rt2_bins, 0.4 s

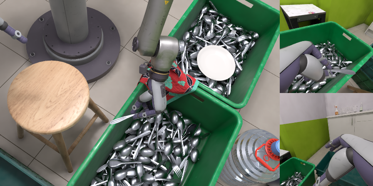R 505 -208 765, 59 45 -67, 74 -62 24, 106, tips 16 -12 136, 28 115 137, 5 116 138, -18 116 134. L 670 114 514, 6 -64 -77, -92 -34 21, 0, tips 16 -38 138, 23 -56 139, 5 -33 88, -11 -29 77. Camera 923 -71 1363, -35 24 -91, 30 94 13

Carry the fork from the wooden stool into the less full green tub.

0 128 128 128 128 128 128 0 128 128 128 128 128 128 128 128 128 128 128 128 140 186 84 152 134 126 255 128 128 128 128 128 128 128 128 128 128 128 128
